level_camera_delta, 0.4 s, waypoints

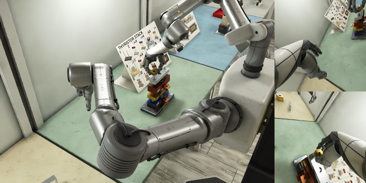R 81 736 1100, 0 100 0, -100 0 -4, 25, tips 15 28 134, 27 69 136, 5 69 135, -11 47 60. L -198 702 834, 0 100 0, 25 0 -97, 69, tips 12 -8 134, 26 -93 136, 7 -93 135, -11 -44 71. Base. Camera 987, 0 62 79, 100 0 0

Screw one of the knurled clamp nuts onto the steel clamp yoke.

R502507501500500500486t502544480i495475490m500479490r500500500 L500500500500500500499t500500500i500500500m500500500r500500500 B500500500
